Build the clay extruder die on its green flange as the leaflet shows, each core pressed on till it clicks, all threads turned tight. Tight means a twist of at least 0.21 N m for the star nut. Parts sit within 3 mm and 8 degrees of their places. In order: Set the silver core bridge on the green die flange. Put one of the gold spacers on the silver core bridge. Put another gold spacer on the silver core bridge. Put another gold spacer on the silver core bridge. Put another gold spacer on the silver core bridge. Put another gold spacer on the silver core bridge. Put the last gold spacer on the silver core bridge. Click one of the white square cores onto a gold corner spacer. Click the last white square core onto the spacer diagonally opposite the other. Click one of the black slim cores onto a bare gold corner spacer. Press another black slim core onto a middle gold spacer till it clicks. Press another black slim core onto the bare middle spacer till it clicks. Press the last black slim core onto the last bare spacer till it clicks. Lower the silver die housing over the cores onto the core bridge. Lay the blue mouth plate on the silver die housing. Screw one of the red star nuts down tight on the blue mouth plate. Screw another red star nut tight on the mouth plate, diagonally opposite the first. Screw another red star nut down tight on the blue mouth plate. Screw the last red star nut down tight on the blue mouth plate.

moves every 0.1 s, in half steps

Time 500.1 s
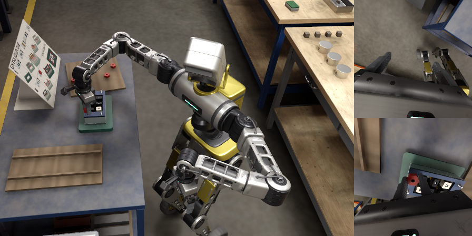C544 R410804565500600500441500581029e445749628 L519787441500600499461501592110e589740423

R502520499
R500516500
R500510500
hold
hold
R500508500500528500500
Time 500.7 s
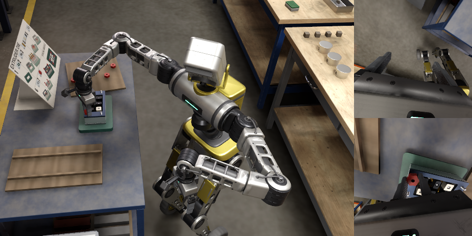C544 R410806565500600500441500581029e445750628 L519787441500600499461501592110e589740423

R500508500500558500500
R500508500500586500500
R498508501500606500500
R498506501500618500500
R498506501500620500500
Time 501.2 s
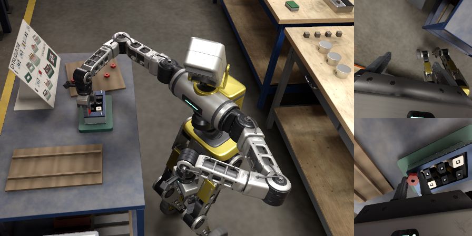C544 R410806565500600500517500599029e444750628 L519787441500600499461501592110e589740423

R498506501500618500500
R498506501500618500500
R499506502500618500500
R499506502500620500500
R499506502500620500500
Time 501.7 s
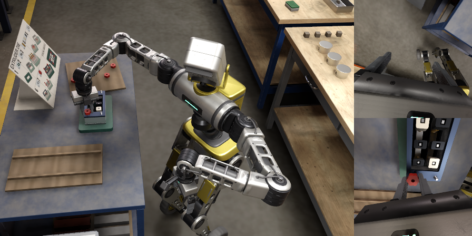C544 R410806565500600500595500532029e444750628 L519787441500600499461501592110e589740423

R499506502500618500500
R501506502500618500500
R501506502500620500500e500494500
R501506502500620500500
R501506502500618500500
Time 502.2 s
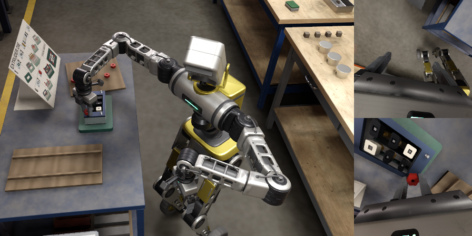C544 R410806565500600500580500440029e444749628 L519787441500600499461501592110e589739423

R501506502500618500500
R501506502500620500500
R501506502500620500500
R501506502500618500500
R501506502500618500500
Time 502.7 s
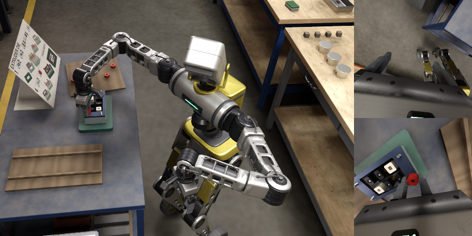C544 R410806565500600500485500401029e444750628 L519787441500600499461501592110e589739423

R501506502500618500500
R500506500500620500500
R500506500500620500500
R500506500500618500500
R500506500500610500500
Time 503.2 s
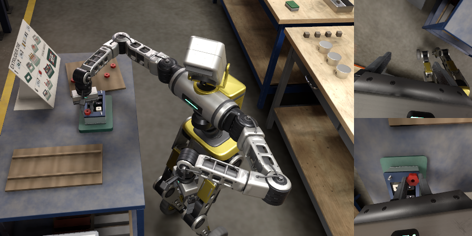C544 R410806565500600500403500477029e444750628 L519787441500600499461501592110e589739423

R500506500500570500500
R500504500500528500500
hold
hold
R500500500
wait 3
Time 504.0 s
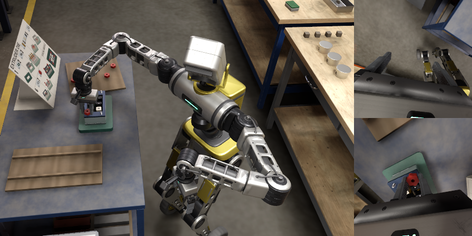C544 R410806565500600500400500508029e445750628 L519787441500600499461501592110e589739423

R500502500500494500510
R500504500500486500500
R500504500500464500500
R500502500500438500500
R500500500500410500500
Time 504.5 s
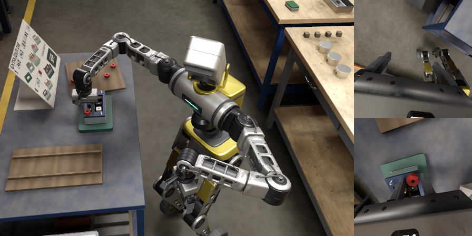C544 R410807565500600500402500482039e444750628 L519787441500600499461501592110e589739423

R500500500500390500500
R500500500500382500500
R500500500500378500500
R500500500500378500500
R500500500500378500500
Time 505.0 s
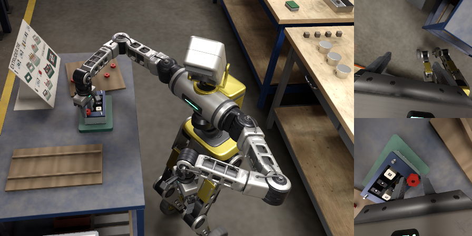C544 R410807565500600500458500409039e444750628 L519787441500600499461501592110e589739423

R500500500500378500500
R500500500500378500500
R500500500500378500500
R500500500500378500500
R500500500500378500500
